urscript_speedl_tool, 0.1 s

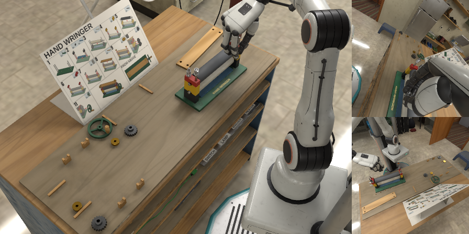R 230 989 1101, -4 100 -4, -84 -5 -55, 4, tips 21 53 176, 34 78 178, 9 79 178, -14 61 79, -31 60 72. Camera 1172, 1 78 63, 100 -1 0

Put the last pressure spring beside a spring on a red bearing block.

speedl(in_tool([-0.137, -0.133, -0.103, -0.03, 0.01, 0.00]), a=5)
rq_move(255)
set_thumb([0.000, 0.000, 0.000])
set_index([0.000, 0.000, 0.000])
set_middle([0.000, 0.000, 0.000])
set_ring([0.000, 0.000, 0.000])
set_little([0.000, 0.000, 0.000])
